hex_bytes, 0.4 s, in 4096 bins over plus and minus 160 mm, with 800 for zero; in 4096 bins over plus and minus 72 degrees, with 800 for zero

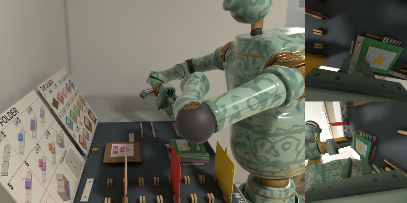R 82 361 1137, 31 48 -82, -27 87 41, 25. L 134 414 946, 0 100 2, -8 -2 100, 30. Base. Camera 1266, 0 26 96, 100 0 0

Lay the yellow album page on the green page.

8125DBBB77A986D55EC6085D5E637D806802807BA6800800800
